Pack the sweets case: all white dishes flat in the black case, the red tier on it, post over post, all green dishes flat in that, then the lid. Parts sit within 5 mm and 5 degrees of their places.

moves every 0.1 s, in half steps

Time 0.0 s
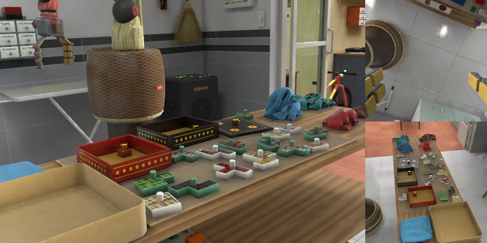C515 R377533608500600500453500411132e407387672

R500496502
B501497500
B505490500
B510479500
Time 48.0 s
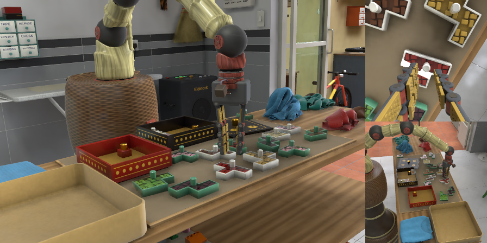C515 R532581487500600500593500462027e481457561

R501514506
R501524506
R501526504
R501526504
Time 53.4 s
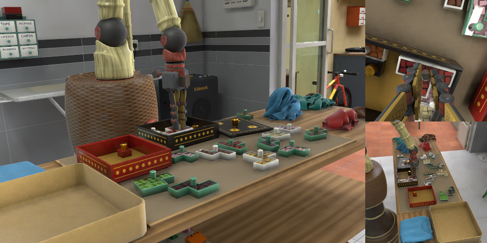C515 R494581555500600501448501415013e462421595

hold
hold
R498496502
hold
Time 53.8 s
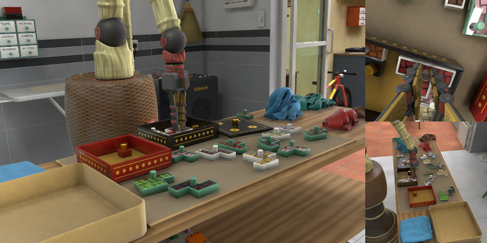C515 R494581555500600500448500414013e462421595

hold
R498498500
R498498500
hold
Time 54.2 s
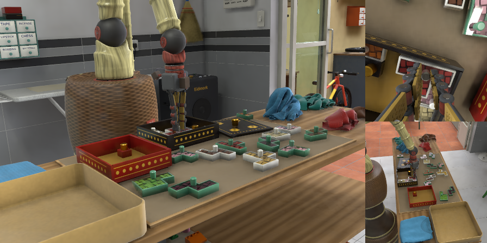C515 R494581555500600500448500414013e462421595

R500496500
hold
hold
R498500502500502500500
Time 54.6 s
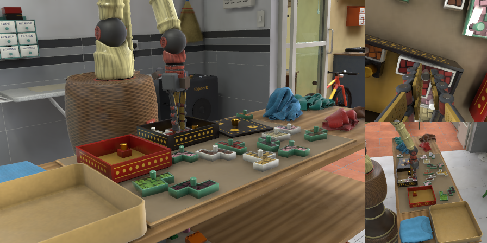C515 R494581555500600500448500414013e462422595

R500504502500504500500
R500510502
R500512500
R498514500
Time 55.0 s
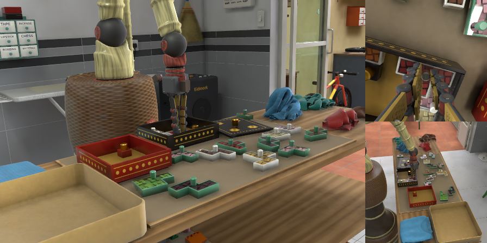C515 R494584555500600501447501415013e463423593

R496514499
R496512501
R498508500
R500506500
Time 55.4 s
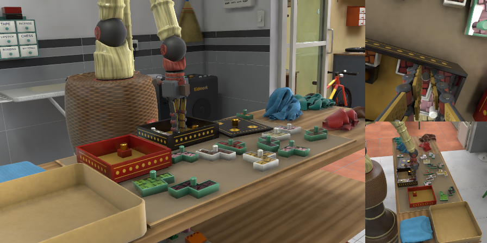C515 R494587554500600501447501415013e464425591

R498504500
R498500502
hold
hold
R498500502500500500510
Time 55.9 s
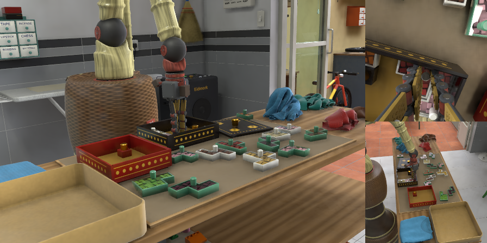C515 R494588554500600500447500415013e464426591

R498500502500500500505
hold
hold
hold
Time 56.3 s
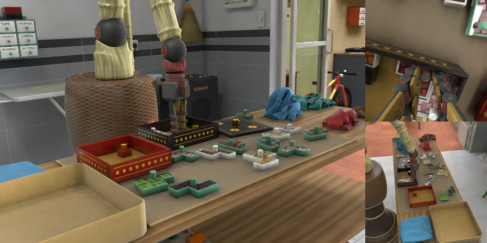C515 R494588554500600500447500415019e465426591

hold
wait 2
R498484502
R500470502500500500508
R502450502
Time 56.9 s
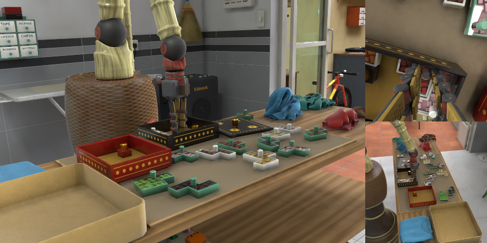C515 R494586554500600500447500415019e464424592

R507440503
R526450507500498500500
R550472515500494500500
R583488521500488500500
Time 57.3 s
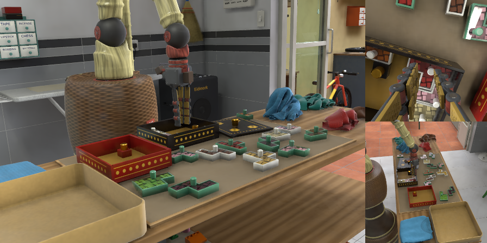C515 R499577556500600500448500414027e463420598

R608494524500484500500
R624498531502482500500
R631498534502482500500
R633498534500482498500
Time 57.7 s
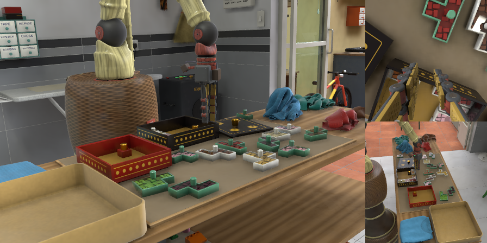C515 R523577561499600500459500409027e476424600

R633496534500482498500
R633496534502480498500
R635498533502480498500
R635498533501482496500
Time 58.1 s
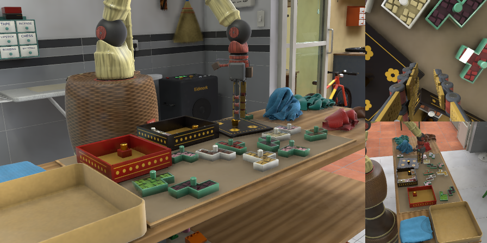C515 R551576568499600500471500404027e490431604

R635498533499482496500
R632498532500482498500
R630500530500480498500
R617508527502482498500
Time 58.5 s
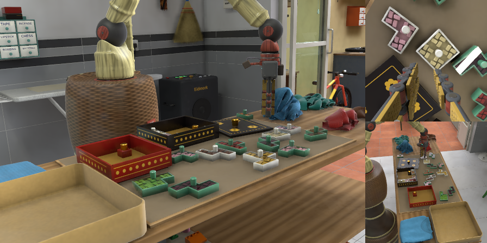C515 R578577574499600500484499401027e505441607

R598516524501486496500
R568516515501490496500
R541510511
R517502503
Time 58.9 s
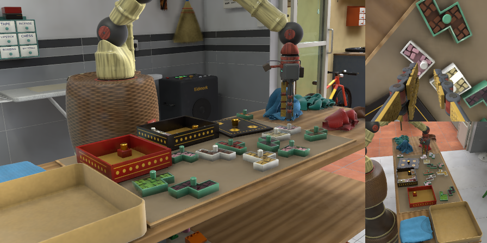C515 R595580578499600500492500400027e513451609

R502498500500500498500
hold
hold
hold
hold
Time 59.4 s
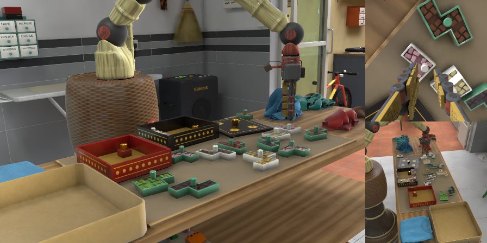C515 R595580578500600500492500400027e514451609

hold
R496496499
hold
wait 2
R498504500500498500500
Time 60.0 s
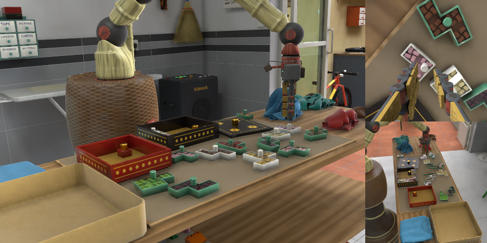C515 R595580578500600500492500400027e514451609

R500512502500496500500
R500520502
R500524500
R496522501
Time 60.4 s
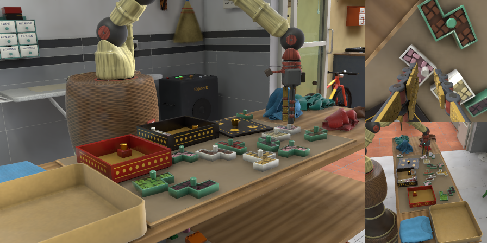C515 R596585579500600500494500400027e515454608

R496518501
R496510501
R498504498
R498498498
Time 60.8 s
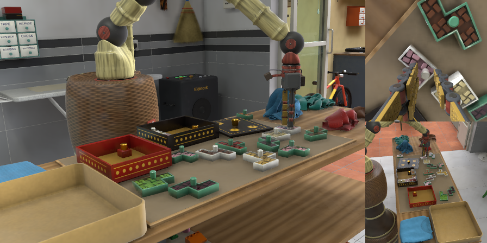C515 R596588579500600500494500400027e516456608

hold
R498496500500500500473
hold
hold
hold
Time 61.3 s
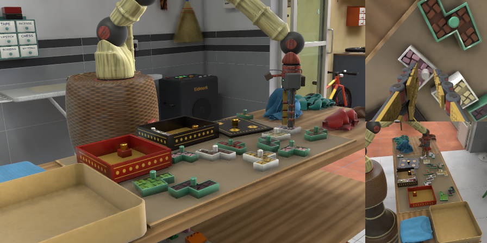C515 R596588579500600500494500400027e516457608

R496496499
hold
hold
hold
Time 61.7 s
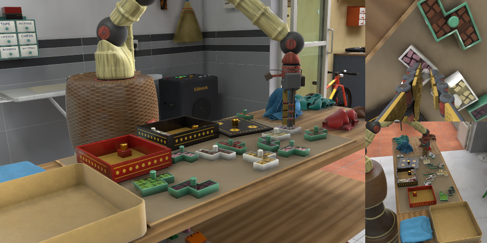C515 R596588579500600500494500400014e516456608

R498494500
R498486500
R498476498
R498460498
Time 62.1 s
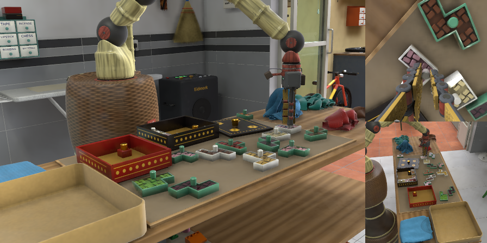C515 R596586579500600500494500400013e516455608

R496452499
R496450501
R498458500
R498476500
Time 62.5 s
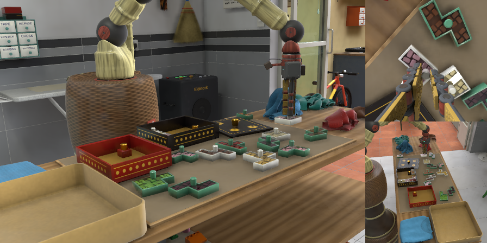C515 R595577579500600500494500400013e513450609

hold
R498496498
hold
hold
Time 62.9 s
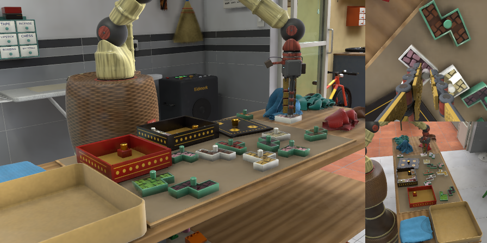C515 R596577579499600500494500400013e513450609

hold
hold
R496494501
hold
hold
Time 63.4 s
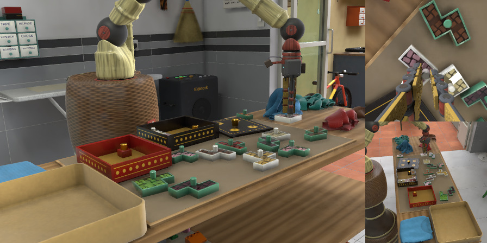C515 R595576579500600500494500400013e513449609

hold
hold
R490482500500506500500
R480466504500514500500
R461450509502532500500
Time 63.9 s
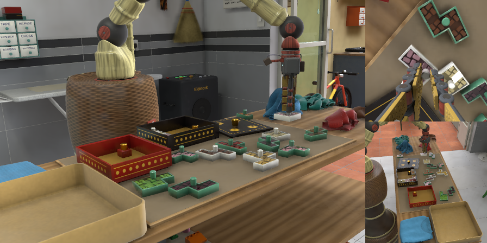C515 R594574579500600500489500401013e511447610

R439452514502552502500
R418464518502574502500
R404484522504588501500
R395496524505594503500
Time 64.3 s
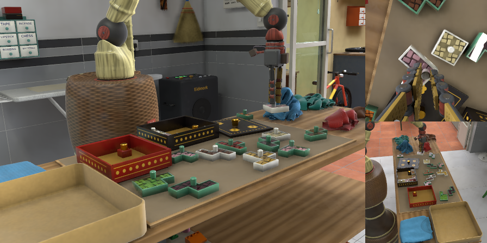C515 R579567583501600501444502417013e501434612

R395496524505596503500
R397494526505598505500
R397494526503596506500
R395496524503596507500
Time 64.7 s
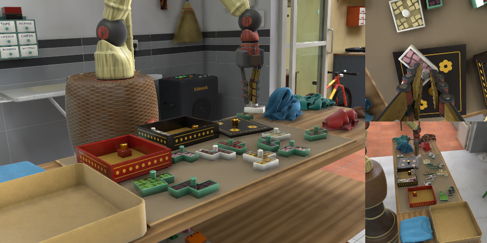C515 R558567588501600504404502471013e489424615

R395496524505596505500
R395496524505598505500
R395496524503596507500
R397496526504596509500
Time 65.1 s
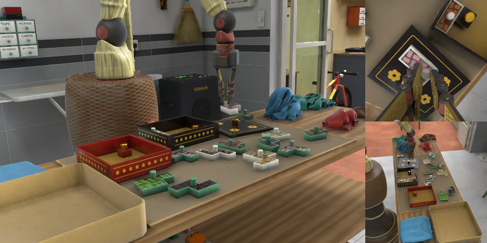C515 R537567593501600506408499539013e477417617

R397496526506596509500
R397496526506596509500
R395496524504596509500
R399496523504592509500
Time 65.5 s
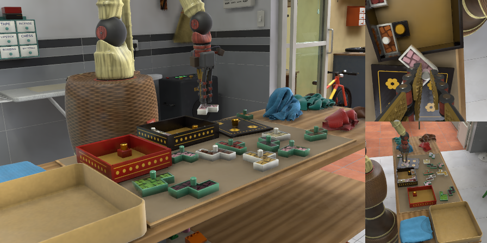C515 R516567599501600509453492588013e465411620

R404498522504586509500
R424504519504570509500
R445516512502552508500e497498493
R469534506501530506500e523514479
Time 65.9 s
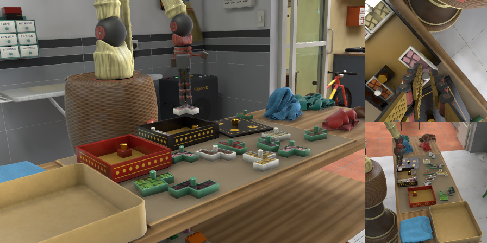C515 R500569603501599511503489599013e458408621

R486548503500512502500e537528472
R494546503e536528477
R496530501
R496510501
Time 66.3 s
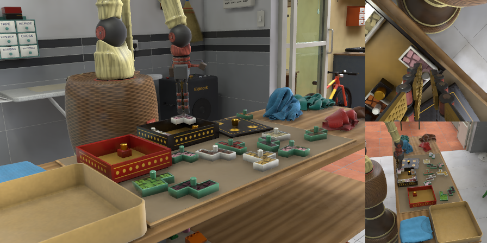C515 R499578603501599511509489599013e465413616

R496500501
hold
hold
hold
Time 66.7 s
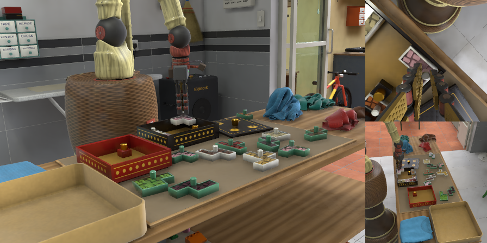C515 R498578603501599511509489599013e465413616

hold
R500498500
hold
hold
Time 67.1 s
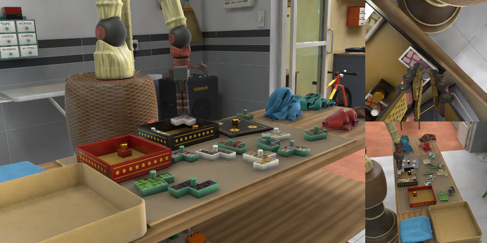C515 R499579603501599511509489599013e465414616

hold
R500500498
R499502496500502500500
R499504496
R500506498
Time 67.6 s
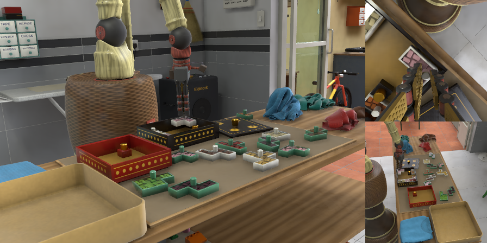C515 R499580602501599511510489599013e466414615

R498508500
R498510502
R497512505
R499512504
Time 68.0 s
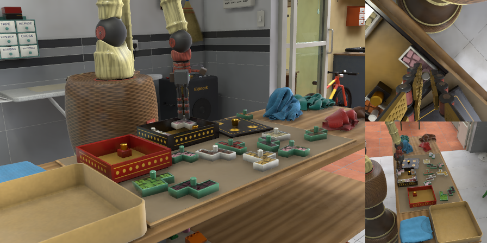C515 R499583603501599511509489599013e468416614

R499510504
R499510504
R497508505
R498504502
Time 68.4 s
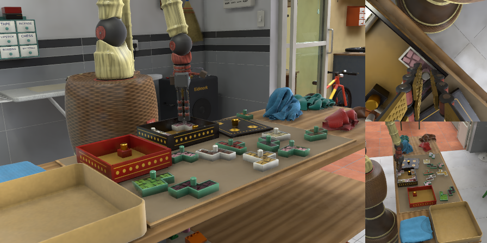C515 R499585604501599511509489599013e470418614

hold
hold
R498500498500500500510
R497500496500500500506
hold
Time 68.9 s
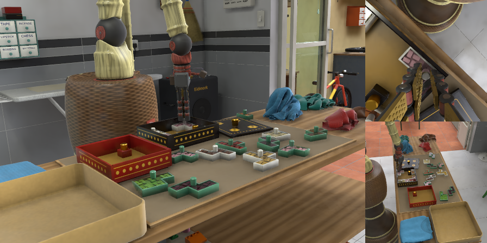C515 R499585604501599511509489599014e470418614

R500498498
hold
hold
hold
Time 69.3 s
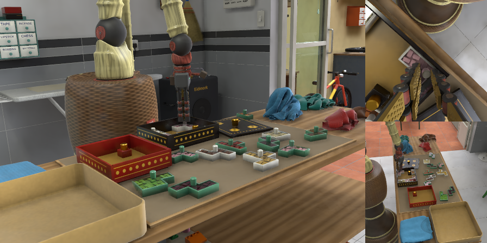C515 R499585604501599511509489599019e470418614

hold
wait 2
R498482500500500500508
R500466498
R505452495500496498500
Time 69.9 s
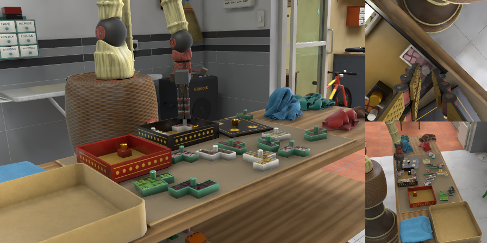C515 R499581603501599511509489599019e468416615

R517452491500490498500
R545466477498478498500
R576484463498464498500
R606498449497450496500
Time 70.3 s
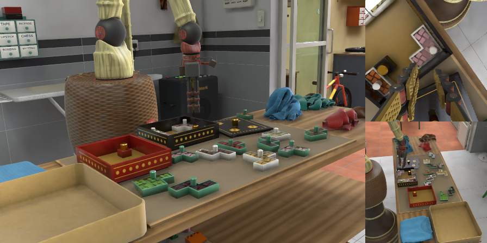C515 R511576598500600509490491599027e469414616

R625500441495442495500
R629498439495438495500
R631496438495436495500
R630496436495436495500
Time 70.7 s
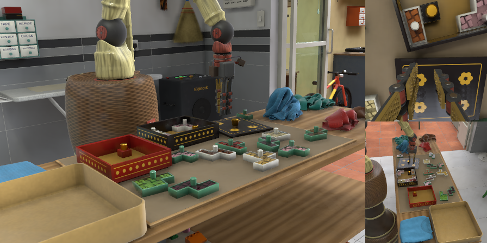C515 R538576585499600506448494585027e483422611

R632496436495436493500
R632498436495438495500
R630500436495438495500
R619512443495442495500
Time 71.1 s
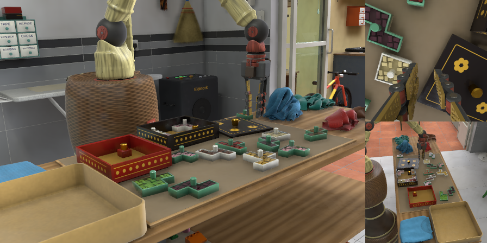C515 R566576572499600503416498554027e497434605

R602520450495450495500
R571522464495464497500
R544512475495478497500
R519502490497490496500
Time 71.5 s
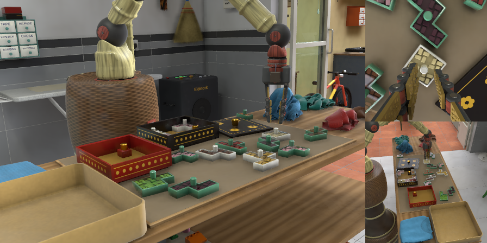C515 R580581565499600500406499534027e506445602

hold
R496496501500500498500
R496498499
R498500498
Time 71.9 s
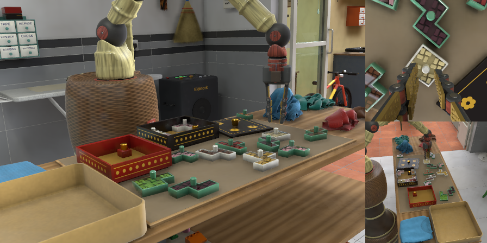C515 R580580565500600500406500533027e507446602

R498506498
R496514501
R494524501
R496528501
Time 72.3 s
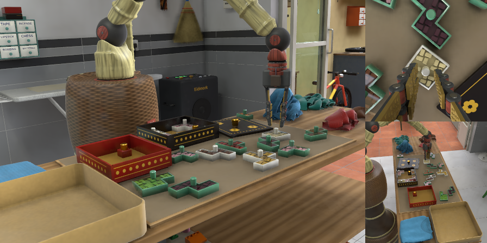C515 R580585566500600500406500533027e508447601

R496526501
R498520498
R498514498
R496508501
